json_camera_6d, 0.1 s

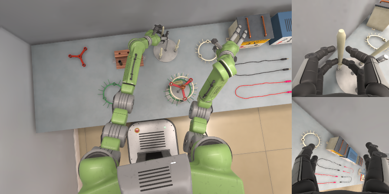R 396 -269 975, 35 -64 69, 51 -48 -71, 126, tips 18 -74 147, 18 74 147, -18 74 147, -18 -74 147. L 106 -392 1241, 62 -50 60, 68 73 -9, 25, tips 18 20 147, 18 -21 147, -18 -11 144, -18 11 144. Base. Camera 1345, -2 -11 -99
{"right": {"position": [0.396, -0.269, 0.975], "rotation": [-0.782, -0.603, -0.158, 0.514, -0.480, -0.711], "gripper": 0.126, "thumb": [0.018, -0.074, 0.147], "index": [0.018, 0.074, 0.147], "middle": [-0.018, 0.074, 0.147], "ring": [-0.018, -0.074, 0.147]}, "left": {"position": [0.106, -0.392, 1.241], "rotation": [0.397, -0.464, -0.792, 0.678, 0.730, -0.088], "gripper": 0.025, "thumb": [0.018, 0.020, 0.147], "index": [0.018, -0.021, 0.147], "middle": [-0.018, -0.011, 0.144], "ring": [-0.018, 0.011, 0.144]}, "base": [0.000, 0.000, 0.000]}

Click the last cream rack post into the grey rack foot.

{"right": {"position": [0.395, -0.269, 0.975], "rotation": [-0.782, -0.603, -0.158, 0.513, -0.479, -0.712], "gripper": 0.126, "thumb": [0.018, -0.074, 0.147], "index": [0.018, 0.074, 0.147], "middle": [-0.018, 0.074, 0.147], "ring": [-0.018, -0.074, 0.147]}, "left": {"position": [0.107, -0.392, 1.242], "rotation": [0.398, -0.464, -0.791, 0.675, 0.732, -0.090], "gripper": 0.025, "thumb": [0.018, 0.020, 0.147], "index": [0.018, -0.021, 0.147], "middle": [-0.018, 0.006, 0.135], "ring": [-0.018, -0.006, 0.135]}, "base": [0.000, 0.000, 0.000]}
